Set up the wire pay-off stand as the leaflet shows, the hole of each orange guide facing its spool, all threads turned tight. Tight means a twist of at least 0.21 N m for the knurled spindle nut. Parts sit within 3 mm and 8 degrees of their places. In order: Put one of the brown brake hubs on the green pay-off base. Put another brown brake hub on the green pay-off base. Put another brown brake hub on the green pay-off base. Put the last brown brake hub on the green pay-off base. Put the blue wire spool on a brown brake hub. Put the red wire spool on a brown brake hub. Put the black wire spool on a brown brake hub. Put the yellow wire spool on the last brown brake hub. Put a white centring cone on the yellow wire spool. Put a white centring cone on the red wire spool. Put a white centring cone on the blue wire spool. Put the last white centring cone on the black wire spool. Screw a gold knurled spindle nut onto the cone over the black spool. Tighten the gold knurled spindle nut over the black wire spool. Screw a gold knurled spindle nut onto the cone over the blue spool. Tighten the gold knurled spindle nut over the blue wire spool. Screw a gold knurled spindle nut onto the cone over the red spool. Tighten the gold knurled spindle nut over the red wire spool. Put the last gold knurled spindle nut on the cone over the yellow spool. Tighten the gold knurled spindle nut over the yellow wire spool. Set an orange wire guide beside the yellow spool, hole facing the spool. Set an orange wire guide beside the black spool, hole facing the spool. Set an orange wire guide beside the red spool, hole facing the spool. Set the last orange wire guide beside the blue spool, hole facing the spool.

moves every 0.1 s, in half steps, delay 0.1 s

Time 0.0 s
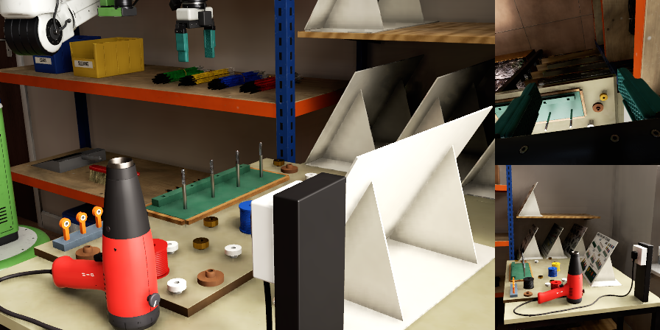C517 R464549669500600500560500580094e403503723

hold
R502500500
R509500497501500496500
R519500495499500492500
R534500491498500486500e512518500
R549500485497498479500e518530501
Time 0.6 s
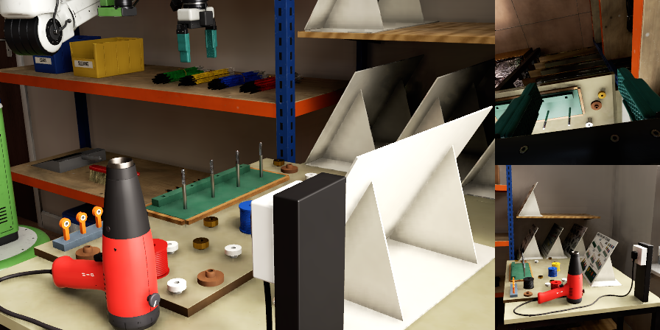C517 R466549668503600500560499580094e403503723

R562496479496498473500e525538498
R575490473493498467500e527536494
R590482467492498460500e534544491
R601472459490500456500e545554485
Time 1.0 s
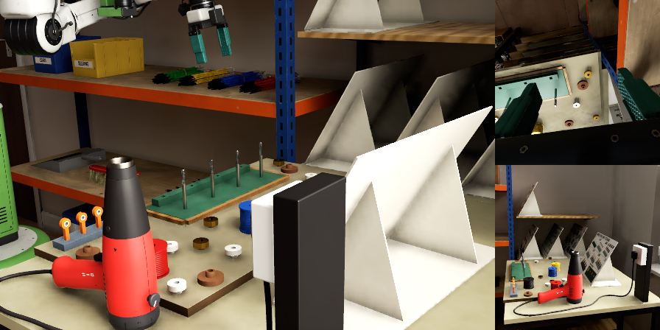C517 R479549664521598496558490581094e408510722

R609460450487500454500e554560476
R616448445485498451500e559564469
R618436441481496451500e565570459
R618430439479494450500e571578446
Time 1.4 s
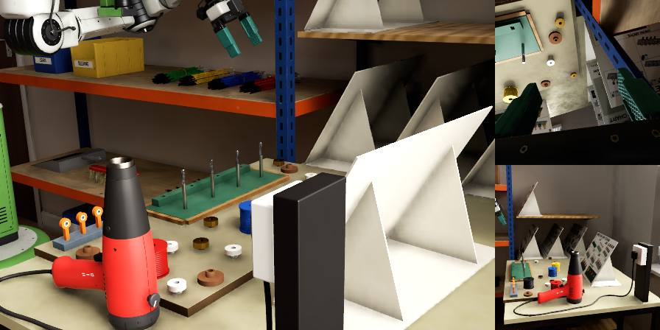C517 R501541654551585489553480583094e419522717

R610428442481492455500e573578434
R596436444485494463500e572568424
R575446443490498472500e567554419
R560460440496500483500e564544413
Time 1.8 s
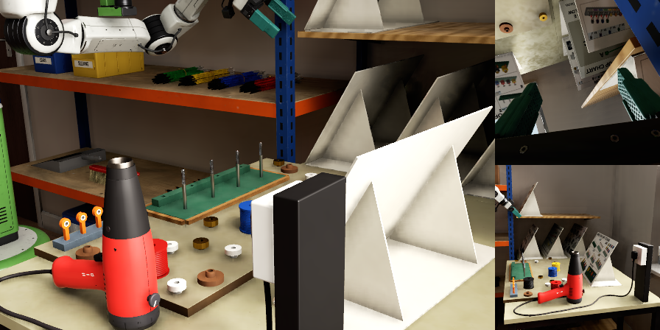C517 R524527642574564481542477588094e435537703

R548472438e561536406
R540486435500502498500e556536399
R535500432502504502500e548536396
R529514432501504506500e540532397
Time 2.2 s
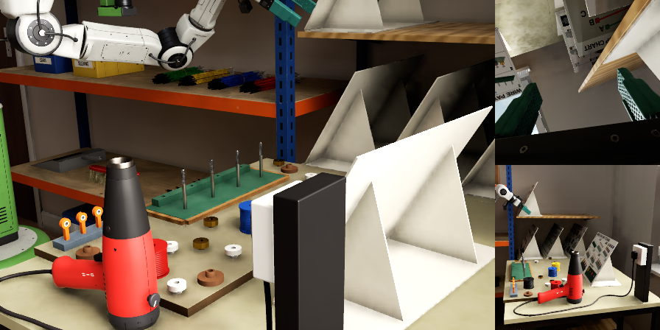C517 R535521629578558479542476588094e447545684

R525528431500502510500e532532398
R518542432502502514500e523532398
R511552429503504519500e515532401
R505560430503506521500e509530402
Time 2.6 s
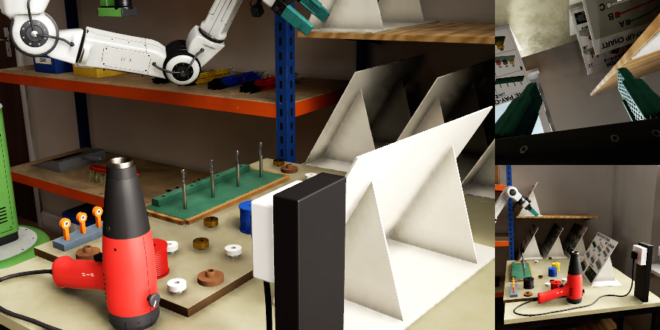C517 R540526615573564477546479586094e454551662

R499566429503506521500e502532407
R492570430505508521500e497530415
R486572433505508523500e494526422
R481570438505508523500e490522430
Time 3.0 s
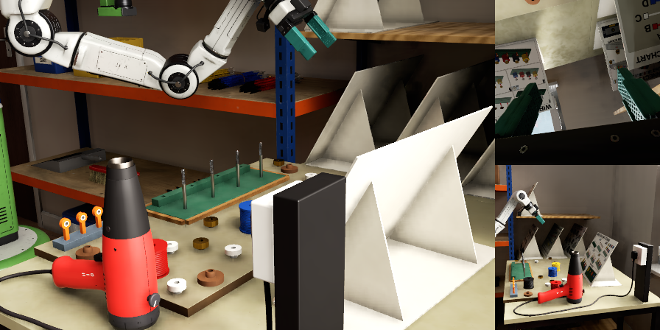C517 R540540600561575475553484583094e455557643

R478566444505508521500e487522437
R478562448505508519500e488518446
R477556454506506517500e487518455
R477544462506506515500e488512462
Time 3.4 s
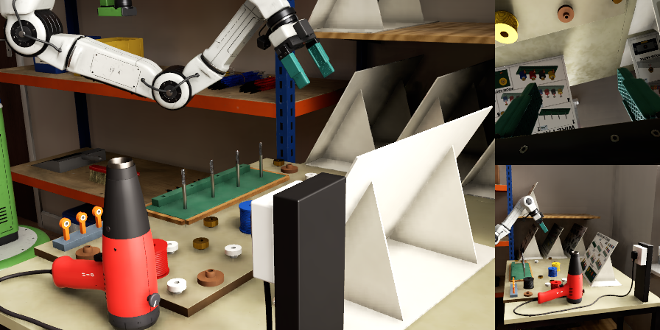C517 R536555588547585475560490579094e453562629

R480536471504506511500e491510468
R485526480503504509500e491510480
R490516488e496506487
R497506495
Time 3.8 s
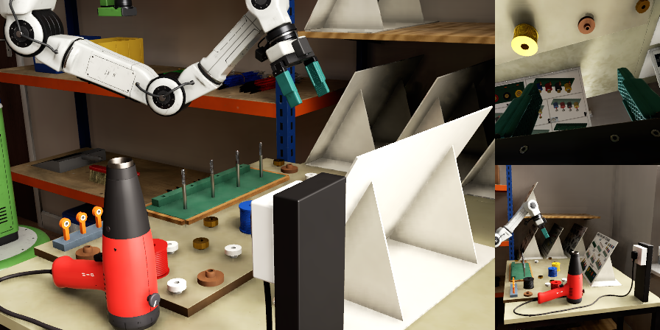C517 R531563581538589476564493577094e450564623

hold
R500498500
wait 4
R500498500
R504492501500500498500
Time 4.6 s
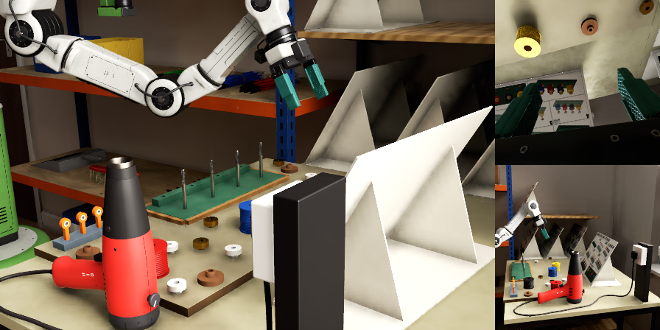C517 R531564580537590476564494576094e450565622

R508480501501500494500e500494488
R512468502501500490500e497492477
R514458502500498488500e497490469
R517450507500496486500e497486465
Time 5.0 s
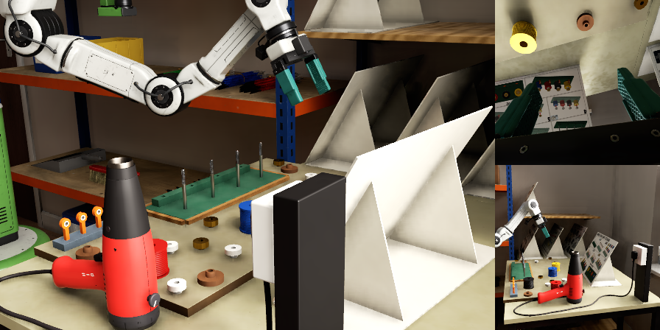C517 R533560581541588476564491576094e450564620

R517444511502494484500e496484459
R516442515502494484500e493482452
R513446520502492486500e488482446
R510454528504490488500e484482443
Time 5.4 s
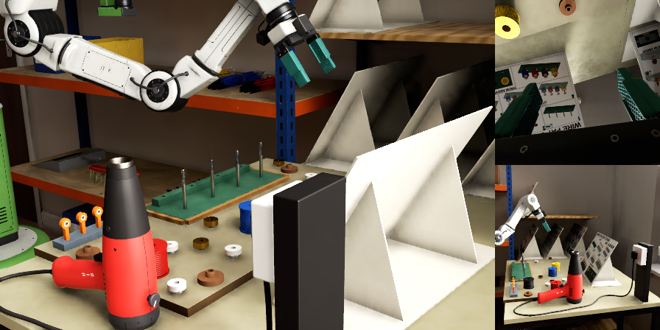C517 R536549583551583478560484578094e449560611

R505466535503488492500e481480438
R498482540505488497500e476480434
R490502541506488503500e472478431
R480522541507488509500e468480432
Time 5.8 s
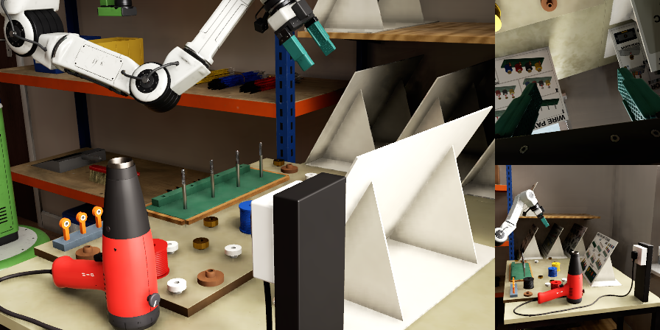C517 R538542590557581484553479582094e445556599

R468544540507490517500e463480434
R456564536507492523500e458482433
R445578528508494528500e457482437
R434590520509498532500e456482441
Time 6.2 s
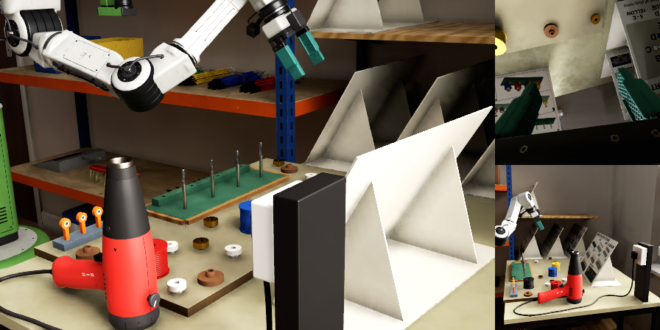C517 R531551598549587491550481585094e438552585

R427594513509500534500e455486447
R420596506509502536500e457484451
R417588502507506535500e458486457
R417580498507508533500e463488464
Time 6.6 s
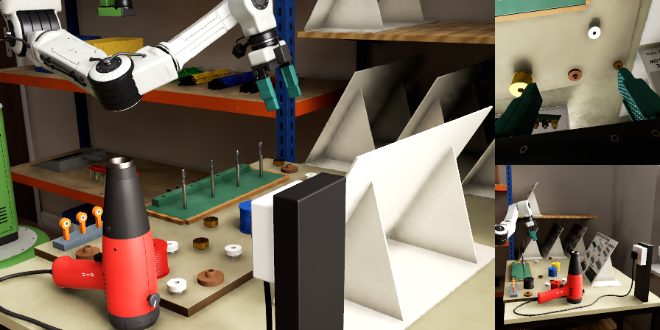C517 R517570601527596496553489584094e428549573

R426570497506508529500e466494471
R436554494506506525500e471492475
R450540496505506519500e480492483
R464526497502504512500e486494488
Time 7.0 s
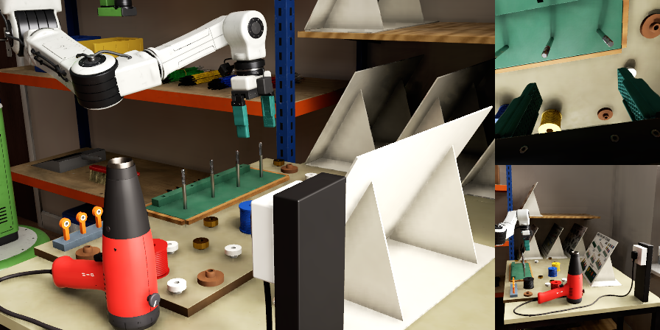C517 R501585600506600499559497580094e421547567

R482512499501502506500
hold
R500500500
hold
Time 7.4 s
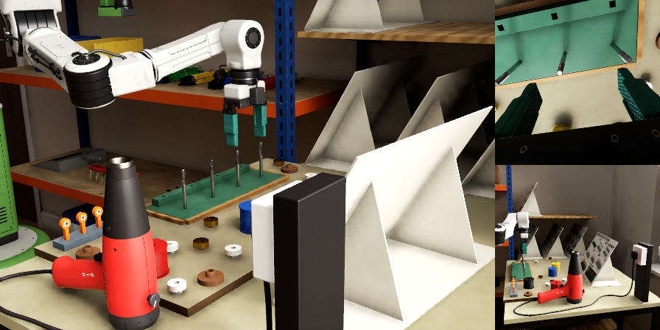C517 R496589600501600500561500579094e419547565

hold
R510498516500500502464e515482506
R523498534e528464512
R540498555e548466530
R553500567
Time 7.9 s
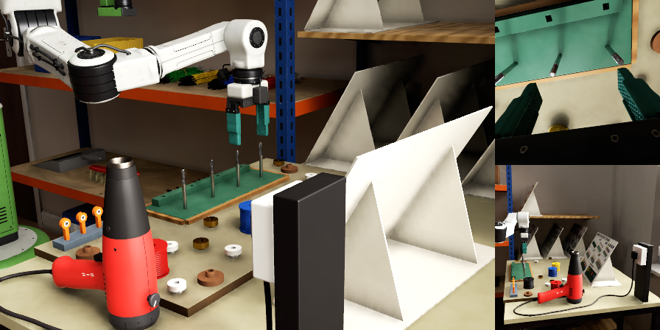C517 R499589603500600500561500579094e422543566

R561500580
R562502582
R562512584e564494572
R559526580e558498573
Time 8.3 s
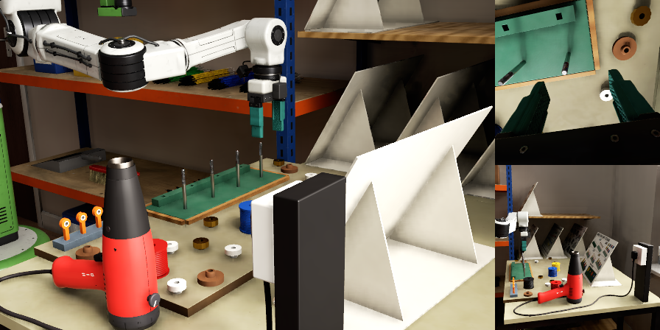C517 R511589619499600500561501579069e436541578

R549544566
R537562548
R522560528
R508546511
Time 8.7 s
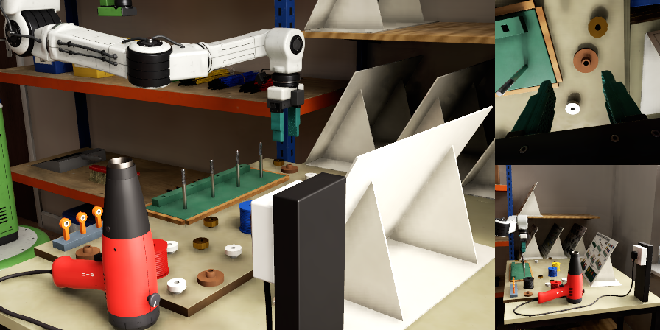C517 R522598632499600500561501579058e446543593

R500524502
hold
hold
hold
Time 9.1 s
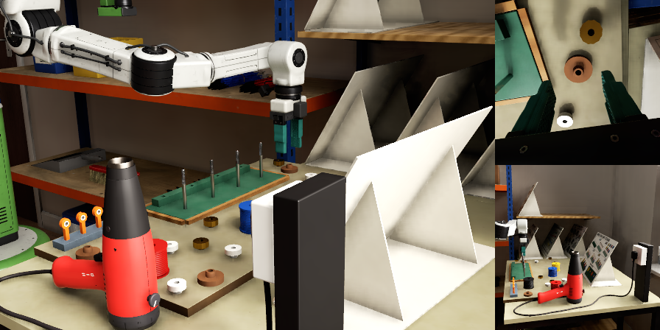C517 R522604634499600500561500579058e446546595

R502514500
R502530500
R500546500e495518503
R500550500
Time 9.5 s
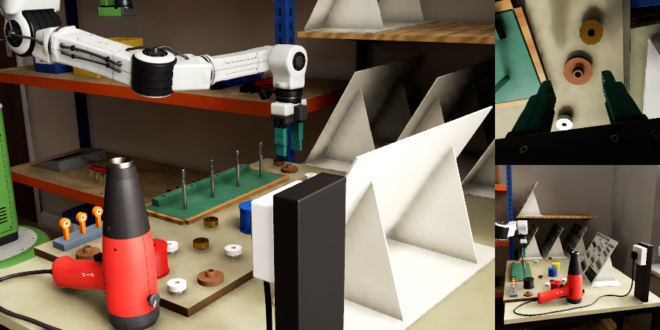C517 R523607634499600500561500579058e446548595

R500546500
R500534500
R500516500
hold
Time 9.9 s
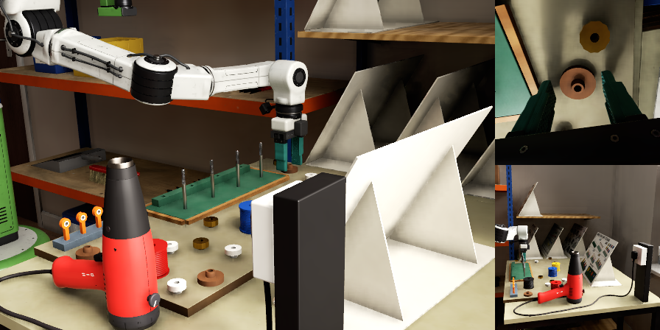C517 R523617634499600500561500579058e446552597

hold
hold
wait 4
R498498500500500498460
R498498500500500498460
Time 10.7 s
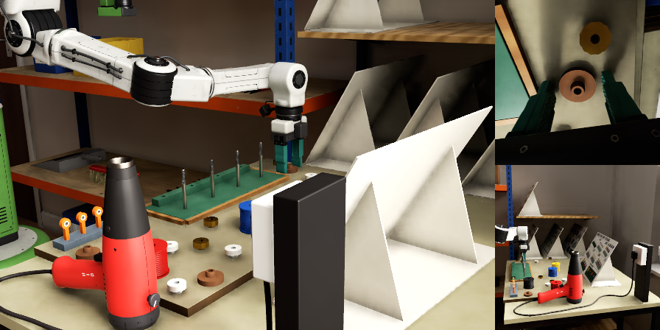C517 R523617634500600500561500579058e446553597

R500500500500500500460
hold
hold
R498498500500500500460
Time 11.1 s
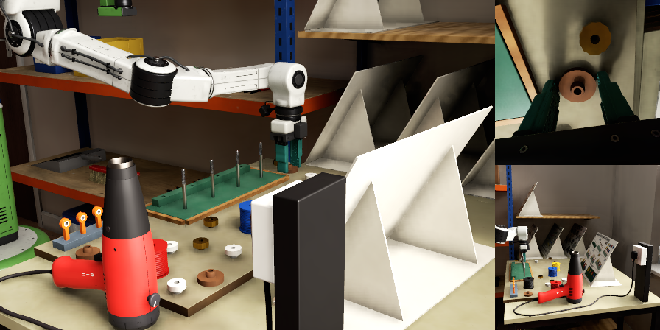C517 R523617634500600500561500579044e445553597

R498498500500500500490
R500500500500500500490
R500488500500500500490
R498468498
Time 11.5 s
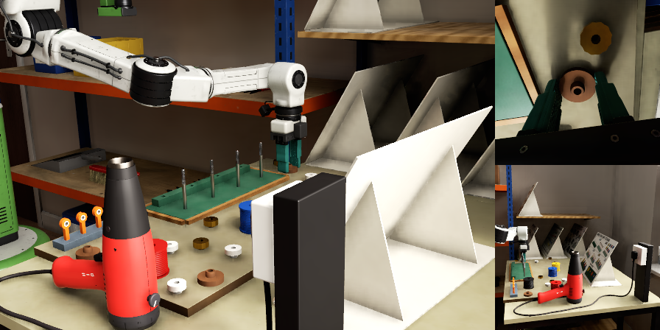C517 R523617634500600500561500579043e445553597

R495440493
R490416488e496458473
R479404477e488450460
R466404460e476452446
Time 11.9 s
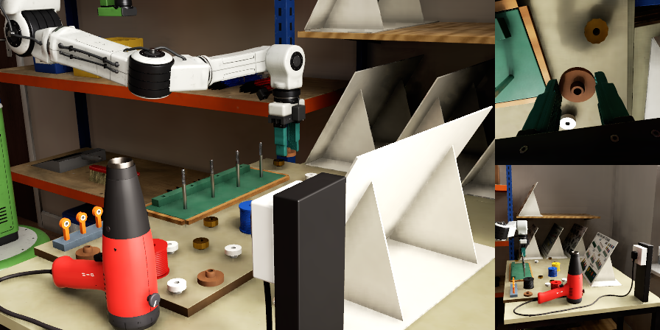C517 R521603632501600500561500579043e445548593

R450422444
R436444428
R429468419
R426488414e425502424
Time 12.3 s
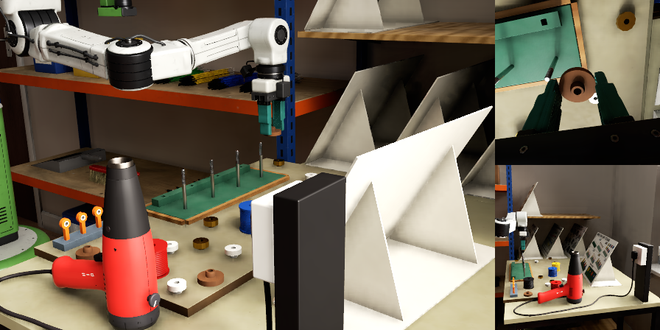C517 R510589620501600500561500579043e437541580

R426500416e420506429
R427506418e418510437
R438510430e429510451
R455512449
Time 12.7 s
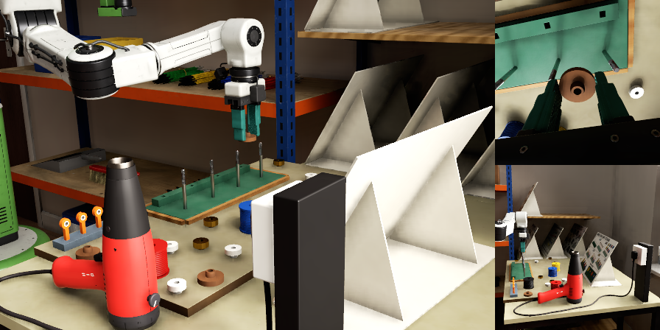C517 R495589603501600500561500579043e420542565

R474512472
hold
hold
R500498500
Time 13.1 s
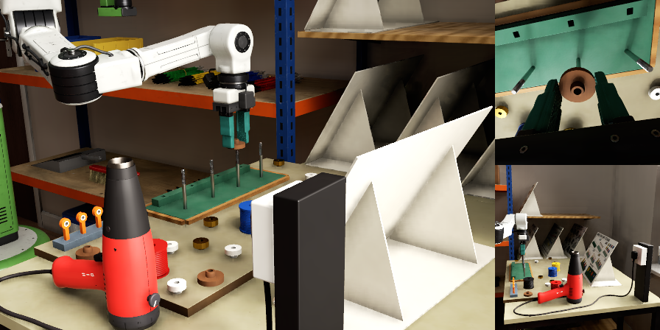C517 R490591597500600500561500579043e413544561

hold
R500500500
R502506500
R504514501
R502518500
R500520500
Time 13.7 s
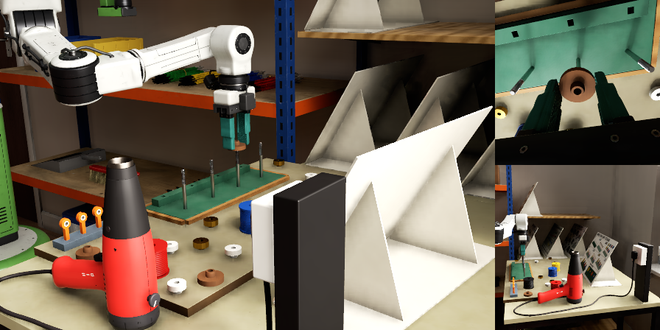C517 R490592597500600500561500579043e413545561

R500530498
R500546500
R500560500
R500566500
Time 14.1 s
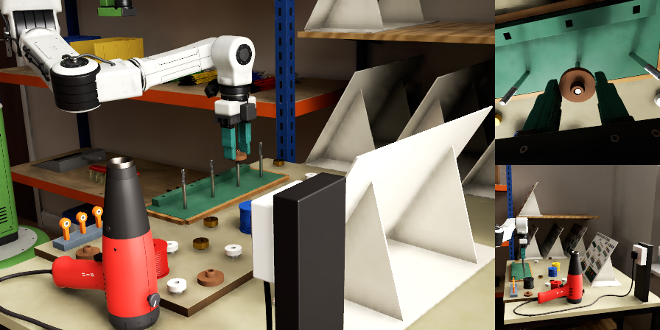C517 R491599597500600500561500579043e413549562

R500562500e493526505
R500552500
R500536500
R500524500
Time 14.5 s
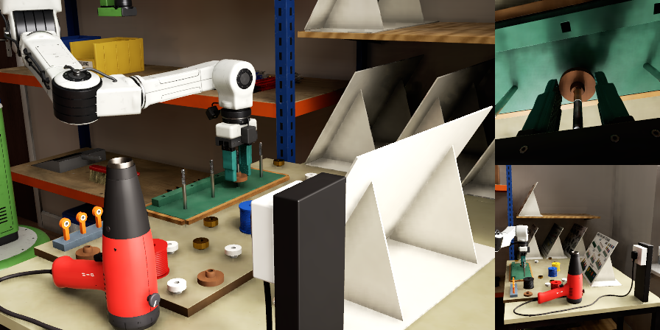C517 R491612597500600500561500579043e412555563

hold
hold
hold
R500500500500500500515
hold
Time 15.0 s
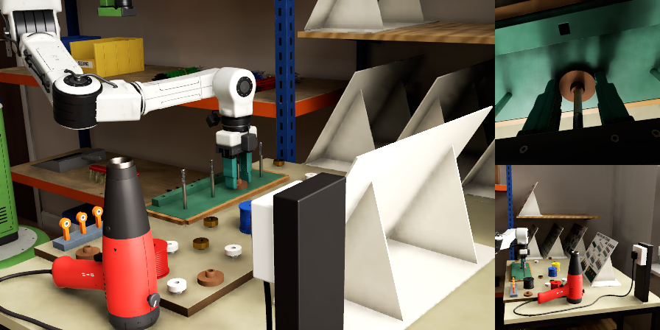C517 R491615597500600500561500579043e411557564

hold
hold
hold
hold
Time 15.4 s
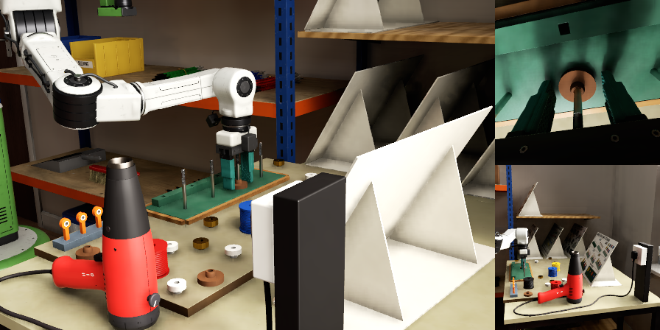C517 R491615597500600500561500579058e411557564

R500488500
R498468500
R498440498
R499414496500502500500e504454486
R494400483500504500500e499444482
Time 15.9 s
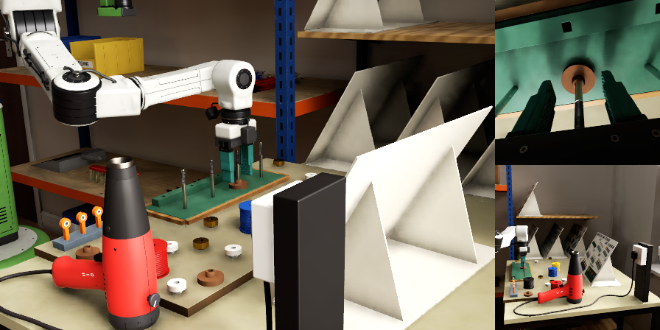C517 R491608597500600500561500579058e411554563

R489400464500504500500e489440478
R481418438500504500500e472426470
R475444413500506500500e453434465
R471470398502506500500e446464470
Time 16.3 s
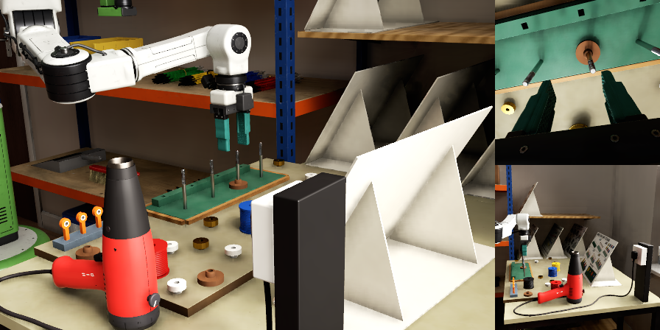C517 R488589590500600500563500577058e409541558

R470488392502506500500
R468496390500506500500
R468500390
R470502390500504500500e462492486
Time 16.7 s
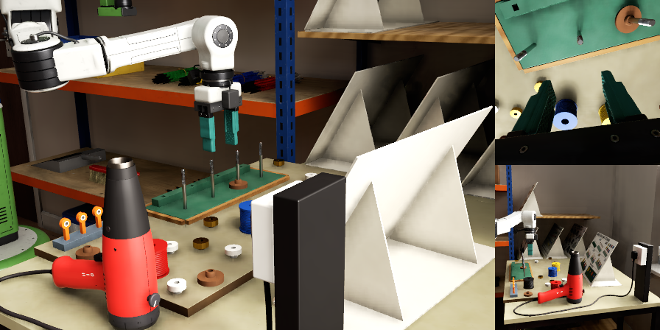C517 R482585567501600501567499575058e397536552

R470502390500506500500
R468502390498506500500
R468506392498506500500
R468514392498506502500e484496496
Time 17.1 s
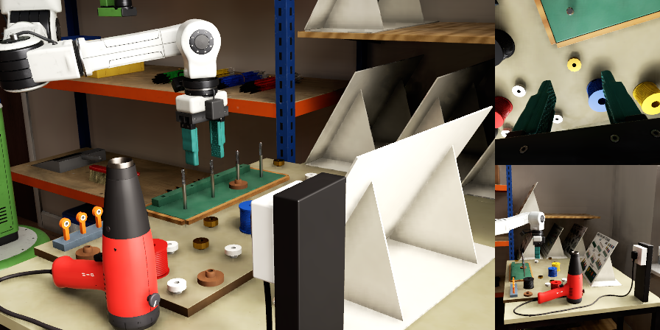C517 R475585544501600501569499572058e389536550

R469522394500506502500e490496499
R473534401500506500500
R477550414498506500500
R483558437498504500500
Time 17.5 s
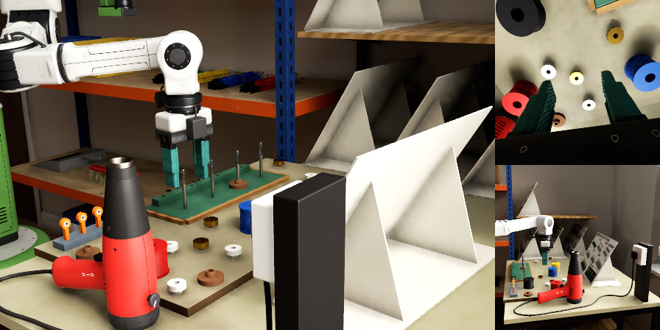C517 R469590522500600501572499569058e387536550

R491554468
R498536490498502500500
R500516498
hold
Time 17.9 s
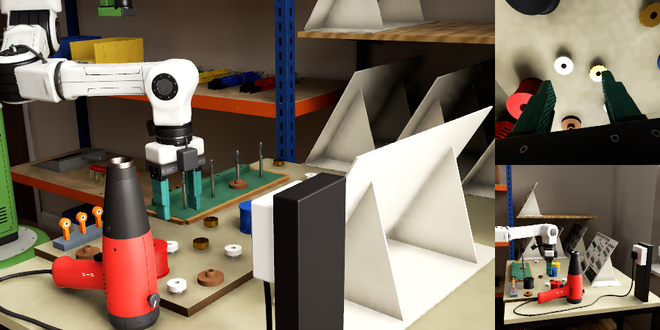C517 R466601513500600501574500567058e389541551

hold
hold
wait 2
B504500500
B512499500
